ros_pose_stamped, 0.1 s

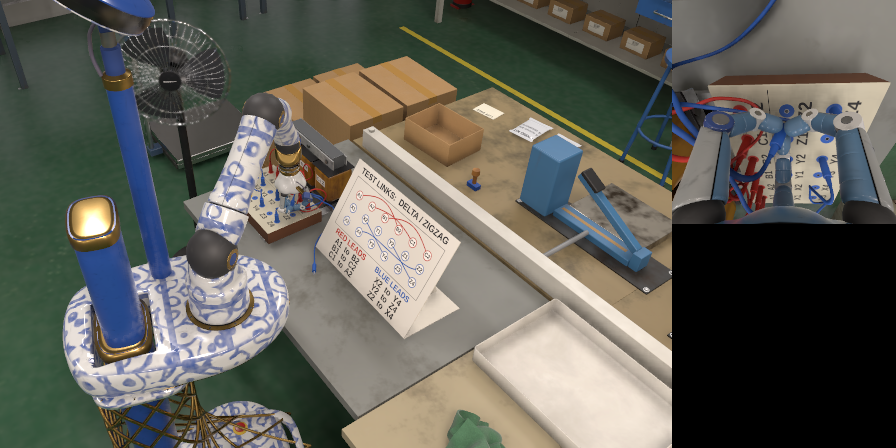R 342 420 65, 2 1 -100, -97 25 -1, 7, tips 0 -11 130, 8 5 126, -13 6 131. Base. Camera -19 -1106 1359, 24 72 -65, 95 -30 1
pose: {position: {x: 0.3420, y: 0.4205, z: 0.0655}, orientation: {x: -0.611, y: 0.792, z: -0.002, w: 0.009}}
gripper: {position: 0.0070}
thumb: {thumb_x: 0.0000, thumb_y: -0.0106, thumb_z: 0.1301}
index: {index_x: 0.0080, index_y: 0.0050, index_z: 0.1261}
middle: {middle_x: -0.0132, middle_y: 0.0060, middle_z: 0.1312}
base: {forward: 0.0000, left: 0.0000, turn_left: 0.000}

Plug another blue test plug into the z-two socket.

pose: {position: {x: 0.3416, y: 0.4171, z: 0.0531}, orientation: {x: -0.611, y: 0.792, z: -0.007, w: 0.004}}
gripper: {position: 0.0000}
thumb: {thumb_x: 0.0000, thumb_y: 0.0040, thumb_z: 0.1199}
index: {index_x: -0.0086, index_y: -0.0054, index_z: 0.1149}
middle: {middle_x: 0.0107, middle_y: -0.0065, middle_z: 0.1124}
